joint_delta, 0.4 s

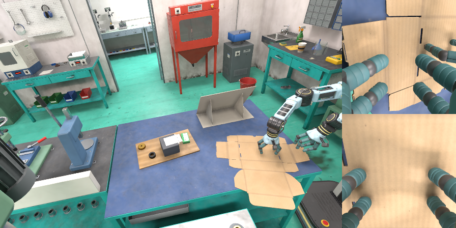R joints 84 8 -92 51 -94 84 -127, 584 -63 17, 0 0 -100, 99 -17 0, 66, tips 19 -43 131, 19 39 131, -19 41 131, -19 -41 131. L joints 139 -1 -132 119 -94 40 107, 431 -15 86, 49 -8 -87, 86 -14 50, 28, tips 19 25 131, 19 -19 130, -19 -21 130, -19 25 131. Torso joints 672. Base. Camera 1070 717 936, 9 -81 -58, -99 -2 -13

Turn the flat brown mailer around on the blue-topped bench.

R491494497486498491493496t500503500i500500500m500498500r500503500 L464419515545386523693507t500500500i500493501m500496501r500500500 B500500500
